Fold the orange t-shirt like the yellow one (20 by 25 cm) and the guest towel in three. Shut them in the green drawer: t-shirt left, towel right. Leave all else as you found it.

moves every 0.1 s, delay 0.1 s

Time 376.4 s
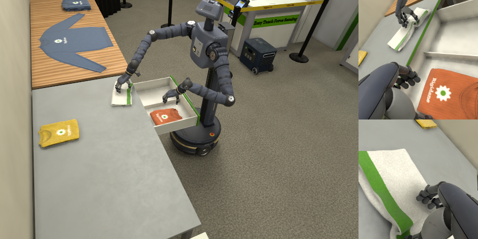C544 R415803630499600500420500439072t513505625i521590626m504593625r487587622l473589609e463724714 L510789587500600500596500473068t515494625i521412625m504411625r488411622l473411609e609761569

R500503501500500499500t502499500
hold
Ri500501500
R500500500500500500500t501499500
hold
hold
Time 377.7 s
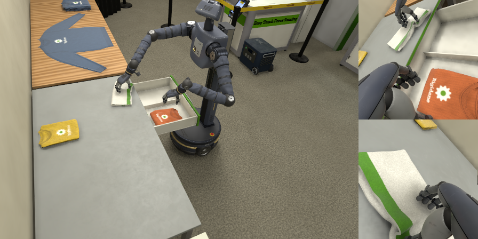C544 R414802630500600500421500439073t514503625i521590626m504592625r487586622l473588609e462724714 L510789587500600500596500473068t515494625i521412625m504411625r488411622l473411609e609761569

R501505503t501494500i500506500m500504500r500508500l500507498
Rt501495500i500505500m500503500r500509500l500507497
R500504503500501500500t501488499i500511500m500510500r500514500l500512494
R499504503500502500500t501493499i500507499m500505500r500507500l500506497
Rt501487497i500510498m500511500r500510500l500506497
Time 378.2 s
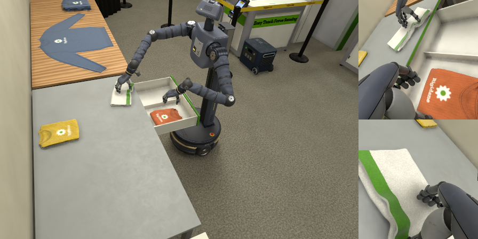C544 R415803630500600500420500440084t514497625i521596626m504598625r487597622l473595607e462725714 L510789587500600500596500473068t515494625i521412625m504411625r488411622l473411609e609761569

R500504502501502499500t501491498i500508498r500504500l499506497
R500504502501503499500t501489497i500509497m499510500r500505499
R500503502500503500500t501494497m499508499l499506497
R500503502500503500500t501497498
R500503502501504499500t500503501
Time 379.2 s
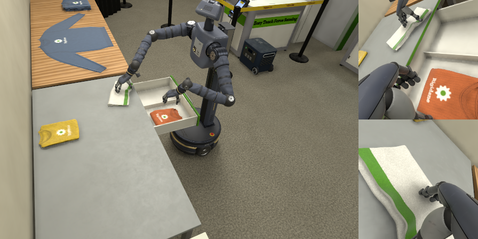C544 R415803631500600500414500449096t515488623i521607624m504611625r487607621l472604602e463725714 L510789587500600500596500473068t515494625i521412625m504411625r488411622l473411609e609761569

R501503502500507499500m499496501
R501503502501507499500m499496501
R501503502501508500500m499495501
R501503502501508499500
R501503502501508499500m499495501
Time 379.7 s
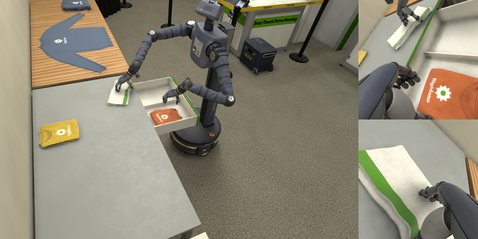C544 R415803631499600500408499460096t515488623i521605624m504609625r487607621l472604602e463725713 L510789587500600500596500473068t515494625i521412625m504411625r488411622l473411609e609761569

R501502502501509499500m498495500
R501503502500509499500m498495500
R501503502500508499500m499495500
R500502501501507499500i500505498m499496501
R500502501501506499500e502498493
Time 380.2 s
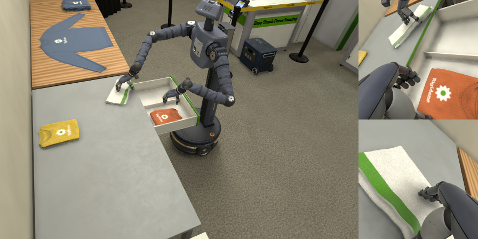C544 R416803632499600500404499473096t515488623i521604625m504606625r487607621l472604602e464725710 L510789587500600500596500473068t515494625i521412625m504411625r488411622l473411609e609761569

R501503501500504499500i501506498
R500503502500503499500
hold
hold
R500502501501500499500i500498501m500497501
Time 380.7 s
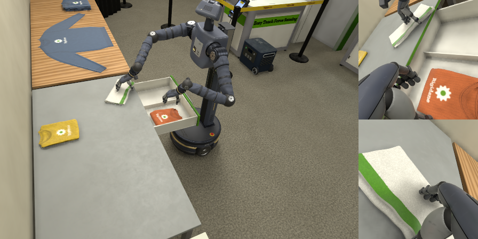C544 R416803632499600500402499479096t515488623i522610623m504606625r487607621l472604602e464725709 L510789587500600500596500473068t515494625i521412625m504411625r488411622l473411609e609761569

Ri499497501
Ri499497501
R501502501i500498501
R501498501i500498501
R500493501500499498500
R499488500500497498500m499498501
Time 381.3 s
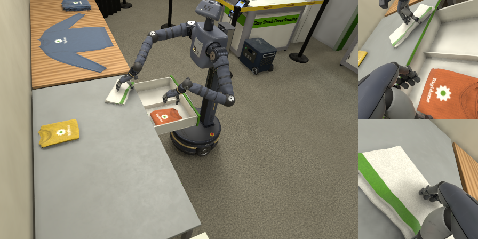C544 R416803632499600501402500479096t515488623i521607624m504605625r487607621l472604602e464724709 L510789587500600500596500473068t515494625i521412625m504411625r488411622l473411609e609761569

R498485500499496499500
R498486500499495500500m500502500
R498489500500493500500i500501500
R498493499500490500500m501502499
R497496499500488500500i500501500r500499500
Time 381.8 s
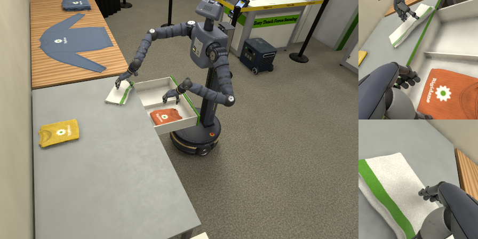C544 R415796632501600500404501471096t515488623i521605624m503605626r487607621l472604602e463721712 L510789587500600500596500473068t515494625i521412625m504411625r488411622l473411609e609761569

R496498500500486500500i500501500
R496498500499485499500t500501500
R496498500499483499500i500499500e498497508
R496499499499482500500t500502500i500499500r500499500l500499500
R495499500500483501500t500500501i500501500m500499500
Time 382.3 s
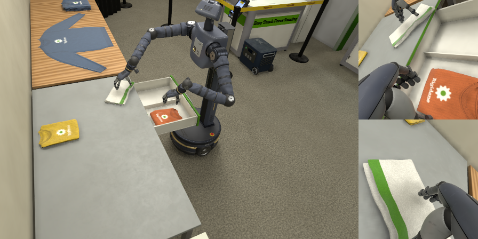C544 R414795632502600500415501447096t515489623i521604625m504606625r487606621l472604602e461720716 L510789587500600500596500473068t515494625i521412625m504411625r488411622l473411609e609761569

R496501500500483500500
R496500499499484500500
R497502500499484500500t500501500i500501499m500499500l500500501
R497505500500485500500i500501499l500498502
R497506500500486500500
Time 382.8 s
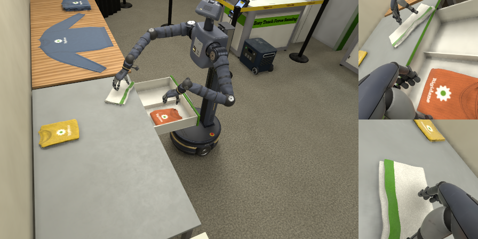C544 R411795631501600500435501424096t515489623i521602625m504605625r487605621l472604602e461723718 L510789587500600500596500473068t515494625i521412625m504411625r488411622l473411609e609761569

R498507499500487500500l500501500
R498507500500489500500l500501499
R498507500500492500500
R498505500500494500500
R500502500500496500500
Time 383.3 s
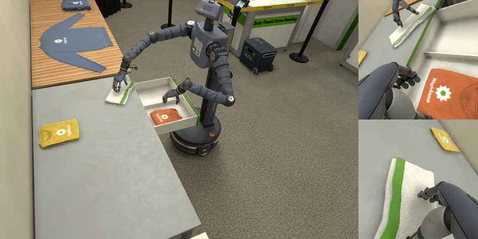C544 R410799631501600500453501412096t515489623i521600626m504604625r487605621l473600604e463729716 L510789587500600500596500473068t515494625i521412625m504411625r488411622l473411609e609761569

hold
hold
hold
R499501500
R499503500
R500504500
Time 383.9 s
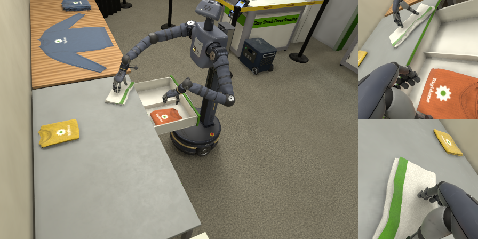C544 R410799631501600500456501410096t515489623i521600626m504604625r487605621l473600605e464730715 L510789587500600500596500473068t515494625i521412625m504411625r488411622l473411609e609761569

R500504500500500501500
R500504500
R501504500
R500504500
R500504500
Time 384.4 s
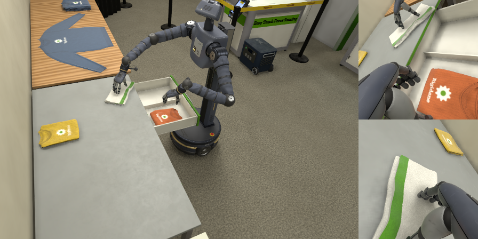C544 R410801631501600500456500410096t515489623i521600626m504604625r487605621l473600605e464732715 L510789587500600500596500473068t515494625i521412625m504411625r488411622l473411609e609761569

R500504500
R500504500i500505498
R500505500500500501500i501506498
R500506500i501507498
R499506500i501507498
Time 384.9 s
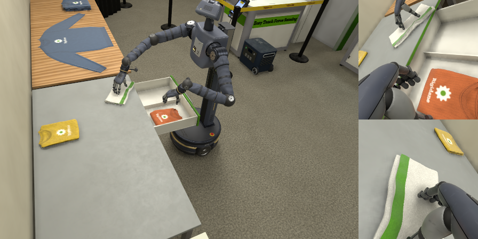C544 R410803631500600500456500410096t515489623i521600626m504604625r487605621l473600605e464733714 L510789587500600500596500473068t515494625i521412625m504411625r488411622l473411609e609761569

Rt500502501
R500501500i500504499
hold
Rt500503500
Ri501500500
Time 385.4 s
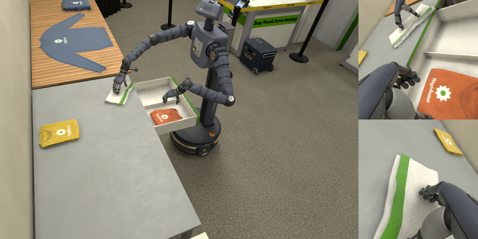C544 R409803631499600500456499410096t515489623i521607624m504605625r487605621l473600604e464733714 L510789587500600500596500473068t515494625i521412625m504411625r488411622l473411609e609761569

Ri500499501
Ri500498501m499499501
Rt501502501
Ri500498501
R500502501m500499500
R501502501500502499500i500498501
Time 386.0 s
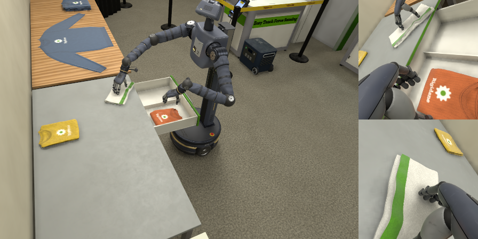C544 R409803631499600500456499410096t515490623i521605624m504604626r487605621l473600604e464733714 L510789587500600500596500473068t515494625i521412625m504411625r488411622l473411609e609761569

R501502501500503499500
R500503501501504499500i500498501
R500503501501505499500
R501502501500507499500
R501503501500508500500
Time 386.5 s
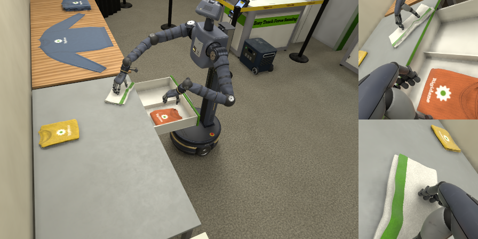C544 R410803630500600500450500413096t515490623i521604625m504604625r487605621l473601604e464732714 L510789587500600500596500473068t515494625i521412625m504411625r488411622l473411609e609761569

R501503502501508500500
R501503501501508499500i499499500
R501503501501508499500
R501503501501509500500t502501500
R501502501500509500500t502502500
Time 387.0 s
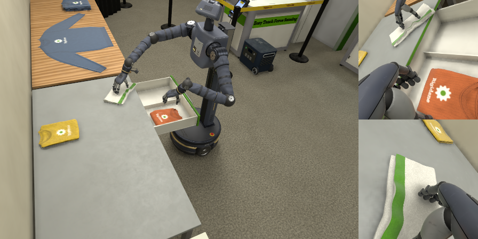C544 R410803631500600500439500421096t515491624i521604625m504604625r487605621l473601604e463730715 L510789587500600500596500473068t515494625i521412625m504411625r488411622l473411609e609761569

R501503501500509499500
R501503501501508499500t502503500
R501502500501508500500
R501502500501509500500m499499501e500494496
R501503500500509499500
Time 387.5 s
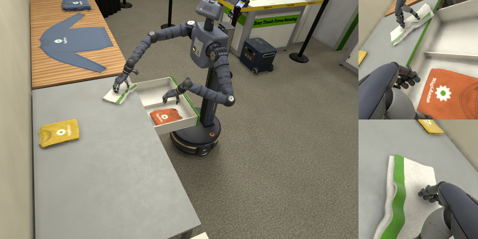C544 R411803631500600500428500431095t516494623i521603625m504605625r487605621l472601604e463728715 L510789587500600500596500473068t515494625i521412625m504411625r488411622l473411609e609761569

R501503501500508499500i500500499
R501503501501507500500m499498500
R501503501501507500500i500499500
R501503501501506499500i500497501
R501502501501505499500i500495502
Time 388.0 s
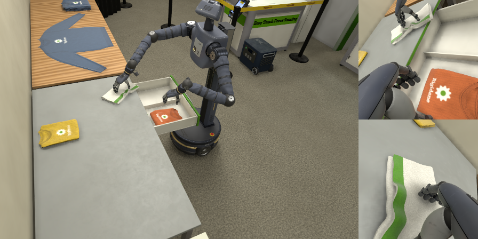C544 R411803630500600500419500441095t516493623i521603624m504604625r487605621l472601604e463726714 L510789587500600500596500473068t515494625i521412625m504411625r488411622l473411609e609761569

Ri500493502
Ri500492502
R501503501500501499500i500492502
Ri500492502
hold
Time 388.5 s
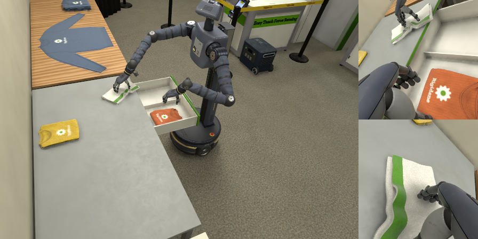C544 R411803630500600500417500444092t516494623i521598626m504603625r487605621l472602604e463726713 L510789587500600500596500473068t515494625i521412625m504411625r488411622l473411609e609761569

Ri500493501
Rm500501500
Rt500500501
Rt500500501m500502500
hold
Rt500500499
Rt500500499m500502499
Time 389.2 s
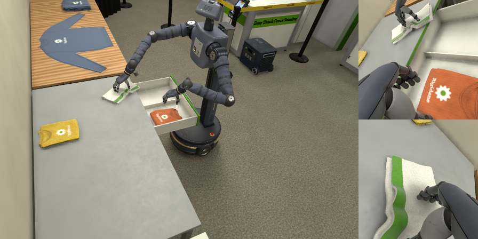C544 R411803630500600499417500444090t516494624i520595627m504603626r487605621l472602604e463726713 L510789587500600500596500473068t515494625i521412625m504411625r488411622l473411609e609761569

Rm500503499
Ri501495501
hold
hold
Rm499503500
hold
hold
Rm499503500
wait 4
Ri500495501
hold
hold
R501503501501501500500m499503500
R501503501501502500500i501496501
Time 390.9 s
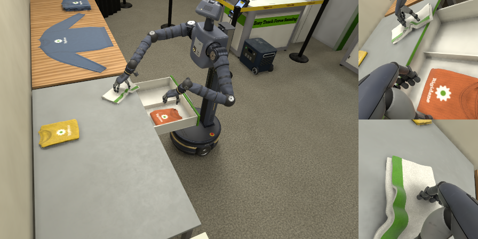C544 R411803631500600499417500444091t516493623i520595627m504604625r487605621l472602604e463726713 L510789587500600500596500473068t515494625i521412625m504411625r488411622l473411609e609761569

R501503501501503499500
R501503501500504499500t500502501m499498500r500497500l500499501
R501503501500505499500t501501500i500497500m499502499r500500501l500502499
R501504501501507499500i500498500m499503500r500501500
R502504501501508499500t502499500i500499500
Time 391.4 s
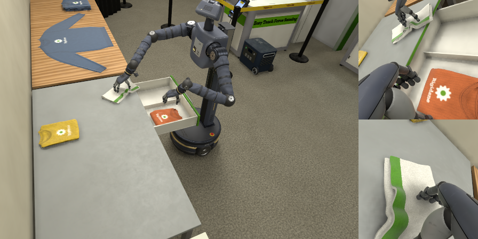C544 R412803631500600499414500450090t515494623i521595627m504604625r487605622l472602603e463726713 L510789587500600500596500473068t515494625i521412625m504411625r488411622l473411609e609761569

R502503501501508500500t501501501m499497500r500497500l500498501
R501503501501508500500t502500501i500499500m499502500r500501500l499500500
R501504501501508499500t502500500i500499500r500501500l500501500
R501504501501508499500t502499499m499503500
R502503501501508499500t502501501i499498501m499498500r500498500l500498501
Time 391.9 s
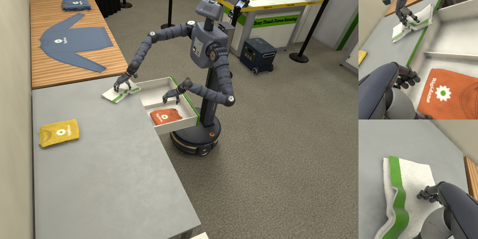C544 R412803630500600500408500462093t516494624i521597626m504606626r487605621l472603603e464726711 L510789587500600500596500473068t515494625i521412625m504411625r488411622l473411609e609761569

R502503501500508499500t502499500i499499501m499501500r500501500l500501499e502498495
R502503501500508499500t502500500r500501500
R502504502501508500500t502499499i500499500m499501500
R502504502501508500500t502502500i500498500m500496499r500497500l499501500
R502504501501508499500t502499500i500502499m500499500r500501500l499504498
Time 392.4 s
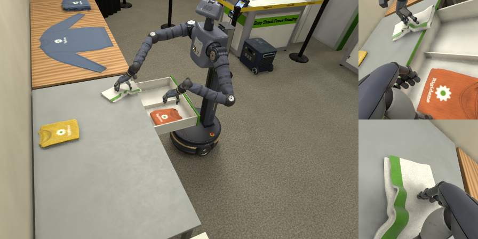C544 R413803631499600500403499475093t517493623i521596627m504607625r487606621l473600604e465725708 L510789587500600500596500473068t515494625i521412625m504411625r488411622l473411609e609761569

R502504501500508499500t502499500i500506498
R502504501500508499500i500508497r500502500
R502503501501508499500t501503501m500496500r500497500l500498501
R502503501501508499500t501500500i500510497m499500500r501500500l500501500
R502504501501508499500i499510496r500501500
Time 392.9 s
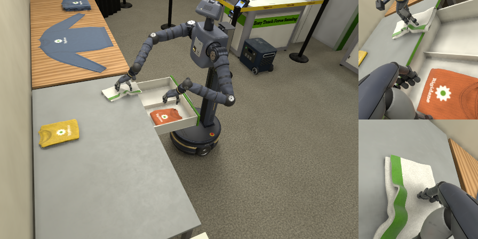C544 R414803631500600500401500488094t518493624i521599626m504606625r487605621l472603603e466726705 L510789587500600500596500473068t515494625i521412625m504411625r488411622l473411609e609761569

R502503501500508499500t501498499i499510496
R502503501500508499500t500503501i500505498m500494500r500498500l500498501
R502503501500507499500t501499500i500506498m500497501r500501500l500501499
R502503501501506500500r500501500
R502503501501505500500i500505498
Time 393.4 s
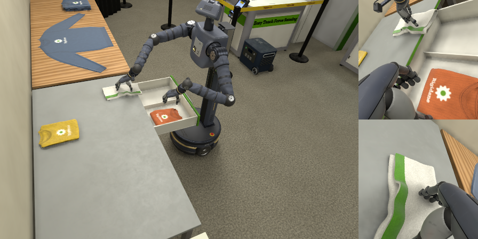C544 R415803631500600500400500500096t517493623i521607624m504607625r488606621l473601604e467727703 L510789587500600500596500473068t515494625i521412625m504411625r488411622l473411609e609761569

R501503500500504499500m500498501
R501503500500503499500i500498501m500497501
Ri500497501
hold
Rt501501500i501498501
Rm499497500
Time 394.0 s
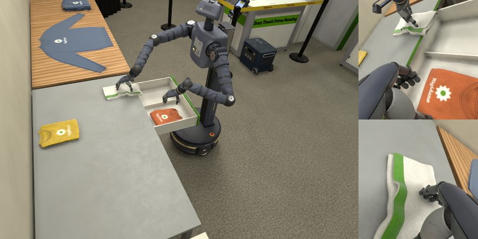C544 R415803631500600501400500505096t517491623i521607624m504607625r488607621l473601604e468727701 L510789587500600500596500473068t515494625i521412625m504411625r488411622l473411609e609761569

hold
Rt500500499i500498501
hold
Rt500501500
hold
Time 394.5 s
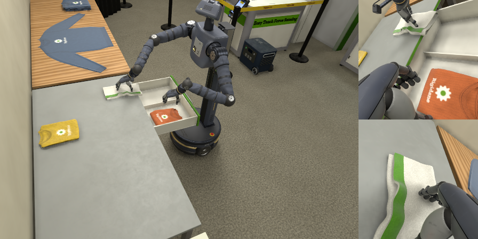C544 R415803631500600501400500505096t517491622i521606624m504606625r487607621l473601604e468727701 L510789587500600500596500473068t515494625i521412625m504411625r488411622l473411609e609761569

Rt500501501
hold
Ri501499500m499497501
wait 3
Rt499501500
Rm500498501
hold
hold
Ri500498501
Ri500497501
Ri500495501
Rt499501500
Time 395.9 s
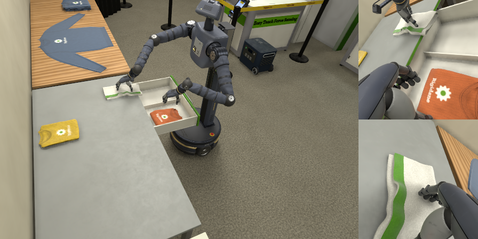C544 R415803631500600501400500505096t517491623i521604625m504606626r487607621l473602604e468727701 L510789587500600500596500473068t515494625i521412625m504411625r488411622l473411609e609761569

Ri499496501
Ri499496501
Ri499495502
R501503501500499499500i500494502m500499500
R501503502500498499500i500494501
R501503503499496499500t499500500
R502503503499495499500
